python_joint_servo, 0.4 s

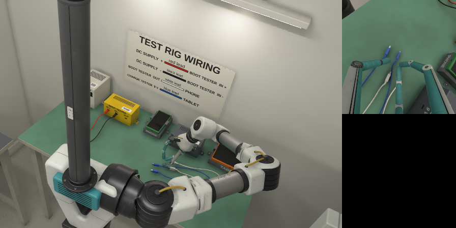R joints 92 48 -116 91 -64 53 -161, 511 -98 57, -8 43 -90, 98 18 0, 17, tips 0 -31 199, 6 3 200, -6 3 200. Torso joints 389. Base. Camera -427 -312 1233, 71 18 -68, 38 -91 16
arm.servo_j([1.598, 0.831, -2.016, 1.589, -1.109, 0.929, -2.806])
arm.gripper.move(0.017)
arm.move_thumb(0.000, -0.031, 0.199)
arm.move_index(0.006, 0.003, 0.200)
arm.move_middle(-0.006, 0.003, 0.200)
torso.move(0.389)
base.move(0.000, 0.000, 0.000)

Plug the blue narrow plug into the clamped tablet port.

arm.servo_j([1.536, 0.774, -2.013, 1.564, -1.129, 0.872, -2.811])
arm.gripper.move(0.016)
arm.move_index(0.006, 0.004, 0.200)
arm.move_middle(-0.005, 0.004, 0.199)
